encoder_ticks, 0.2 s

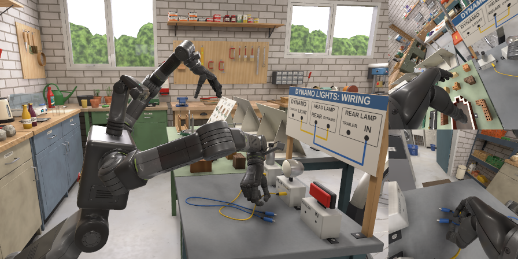R joints 132 30 -129 81 -77 114 14, 539 -347 30, 20 -36 -91, -86 -50 0, 8, tips 17 31 106, 18 64 108, 7 43 74, -10 40 66, -21 39 60. L joints 154 18 -87 71 100 -101 54, 500 65 367, 0 0 -100, -100 0 0, 96, tips 15 12 123, 21 -106 124, 4 -106 125, -13 -107 122, -28 -104 102. Torso joints 140. Base. Camera 52 -1004 468, 33 92 -22, 94 -34 0
3548,2394,581,2965,1174,3339,2213,8,17,31,106,18,64,108,7,43,74,-10,40,66,-21,39,60,3796,2258,1062,2855,3181,897,2661,96,15,12,123,21,-106,124,4,-106,125,-13,-107,122,-28,-104,102,140,0,0,2048

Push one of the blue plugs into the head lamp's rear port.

3528,2404,572,2947,1154,3322,2194,8,17,31,106,18,64,108,7,43,74,-10,40,66,-21,39,59,3796,2257,1062,2855,3181,897,2661,96,15,12,123,21,-106,124,4,-106,125,-13,-107,122,-28,-104,102,140,0,0,2048
